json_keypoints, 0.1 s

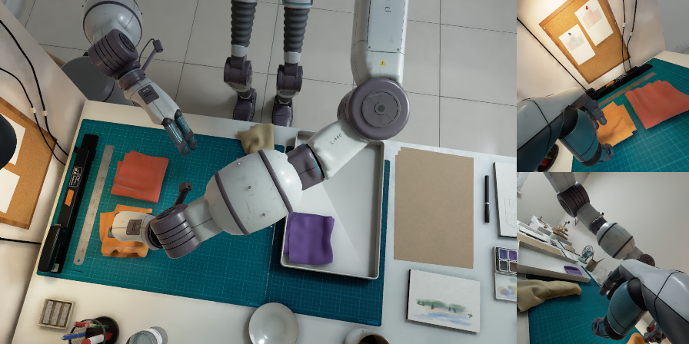R 542 -151 143, 36 35 -87, 62 61 50, 50, tips 21 23 153, 30 93 155, 6 93 155. L 773 -220 75, 1 -8 -100, -7 99 -8, 41, tips 21 -28 153, 30 -88 155, 6 -89 155. Base. Camera 871 78 1038, -29 -3 -96, -14 99 1
{"right": {"points": [499.1, -193.4, 246.7, 520.1, -172.5, 125.3, 563.4, -130.0, 160.3], "thumb": [20.9, 22.7, 153.3], "index": [30.1, 93.2, 154.9], "middle": [5.6, 93.3, 154.8]}, "left": {"points": [772.6, -210.7, 194.9, 771.4, -189.6, 72.9, 775.4, -249.9, 77.5], "thumb": [21.0, -27.6, 153.1], "index": [29.9, -88.3, 154.7], "middle": [5.7, -88.8, 154.5]}, "base": [0.0, 0.0, 0.000]}

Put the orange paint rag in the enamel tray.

{"right": {"points": [499.5, -193.5, 246.5, 520.5, -172.7, 125.0, 564.0, -130.0, 160.2], "thumb": [21.1, 22.2, 153.3], "index": [30.2, 93.2, 154.8], "middle": [5.7, 93.3, 154.9]}, "left": {"points": [774.2, -217.8, 181.9, 773.0, -193.9, 60.2, 776.5, -255.8, 63.9], "thumb": [21.2, -27.3, 153.2], "index": [29.9, -88.6, 154.7], "middle": [5.7, -89.3, 154.5]}, "base": [0.1, 0.0, 0.000]}
